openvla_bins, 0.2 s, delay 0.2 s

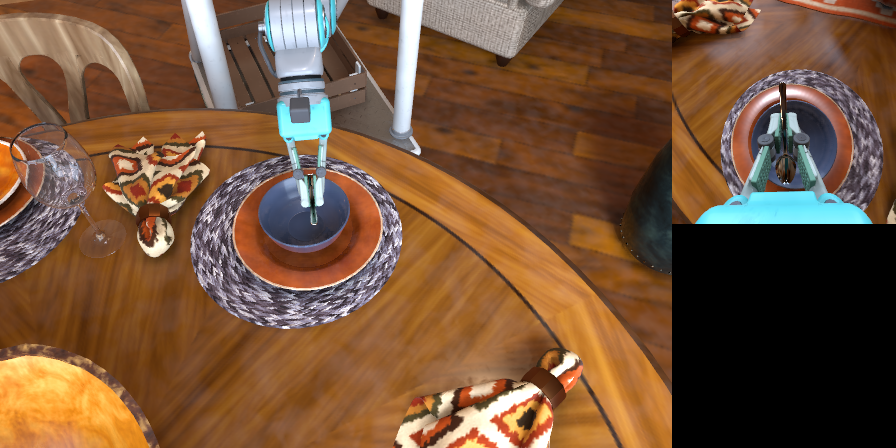R -35 -41 772, 8 98 20, -100 9 -3, 6. Camera 710, -3 -59 -81

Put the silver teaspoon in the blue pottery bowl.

127 137 140 131 129 127 0
